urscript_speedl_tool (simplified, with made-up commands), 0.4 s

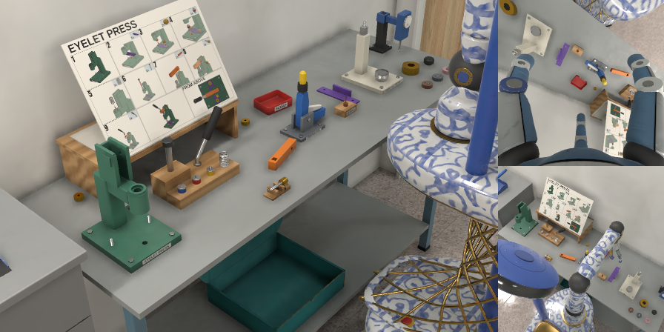R 289 626 1770, 0 100 0, -68 0 -74, 142, tips 0 -82 147, 71 41 147, -71 41 147. Base. Camera 1033, -1 56 83, 100 2 0

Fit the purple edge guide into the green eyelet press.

speedl(in_tool([0.000, 0.000, 0.000, 0.00, 0.00, 0.00]), a=5)
rq_move(0)
set_thumb([0.000, 0.000, 0.000])
set_index([0.000, 0.000, 0.000])
set_middle([0.000, 0.000, 0.000])
set_base([0.008, -0.023, 0.013])
